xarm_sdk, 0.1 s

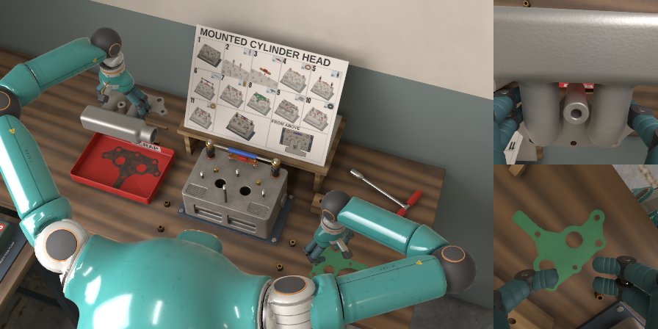R 339 -275 79, 0 0 -100, -70 71 0, 33, tips 0 -26 129, 12 24 130, -12 24 130. L 516 326 274, 0 0 -100, 10 100 0, 101, tips 0 60 146, 12 -58 147, -12 -58 147. Base. Camera -427 -299 1531, 55 17 -82, 27 -96 -2
right.set_servo_cartesian([338.6, -274.5, 78.8, 179.9, 0.1, -135.6])
right.set_gripper_position(223)
right.move_thumb(0.0, -25.9, 129.3)
right.move_index(11.5, 24.3, 130.5)
right.move_middle(-11.5, 24.4, 130.2)
left.set_servo_cartesian([515.9, 326.1, 274.4, 180.0, 0.0, 174.5])
left.set_gripper_position(677)
left.move_thumb(0.0, 59.7, 145.8)
left.move_index(11.5, -58.0, 146.7)
left.move_middle(-11.5, -57.7, 146.9)
base.move(0.0, 0.0, 0.0)

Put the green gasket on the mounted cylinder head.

right.set_servo_cartesian([347.5, -308.5, 73.7, 179.9, 0.1, -118.6])
right.set_gripper_position(224)
right.move_thumb(0.0, -26.6, 129.3)
right.move_index(11.5, 24.5, 130.4)
right.move_middle(-11.5, 23.8, 130.2)
left.set_servo_cartesian([515.4, 325.7, 277.6, 180.0, 0.1, 174.5])
left.set_gripper_position(578)
left.move_thumb(0.0, 23.6, 143.8)
left.move_index(11.5, -27.3, 146.6)
left.move_middle(-11.5, -28.7, 146.8)
base.move(0.0, 0.1, 0.0)
